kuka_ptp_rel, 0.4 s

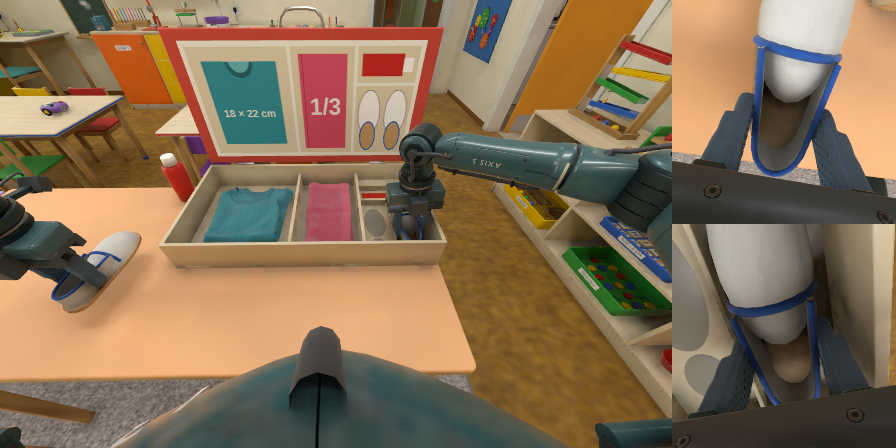R joints 87 37 -95 89 -94 89 -126, 498 -197 35, -5 -10 -99, -3 -99 10, 43. L joints 107 91 -104 120 -90 89 -156, 352 408 101, 7 -2 -100, -9 -100 1, 43. Torso joints 259. Base. Head -3 45. Camera 110 -4 450, 71 -4 -71, -5 -100 0

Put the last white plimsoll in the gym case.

R: PTP_REL {A1 0.32, A2 -0.05, A3 0.10, A4 0.18, A5 0.09, A6 0.44, A7 0.30}
R: GRIP(58.4)
L: PTP_REL {A1 0.00, A2 0.07, A3 0.01, A4 0.00, A5 0.01, A6 -0.01, A7 -0.07}
L: GRIP(38.0)
